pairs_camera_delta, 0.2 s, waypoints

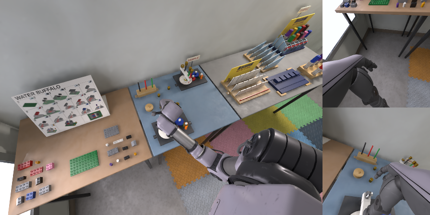R 6 27 798, -13 51 85, -4 -86 51, 57, tips 15 -4 124, 25 93 125, 5 44 74, -11 40 66, -27 38 60. L -107 701 524, 54 40 74, 78 9 -61, 96, tips 15 12 123, 26 -105 124, 5 -106 125, -16 -106 122, -40 -102 103. Base. Head -53 60. Camera 856, 0 -50 -87

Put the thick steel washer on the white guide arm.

R: position x=+0 y=-1 z=+0 rotation rx=-1.0 ry=-7.7 rz=-5.4 grip=-13 thumb thumb_x=+0 thumb_y=+10 thumb_z=+0 index index_x=-1 index_y=-10 index_z=+0 middle middle_x=+0 middle_y=+0 middle_z=+0 ring ring_x=+0 ring_y=+0 ring_z=+0 little little_x=+0 little_y=+0 little_z=-1 | L: position x=+0 y=+0 z=+0 | base forward=+0 left=+0 turn_left=+0.0
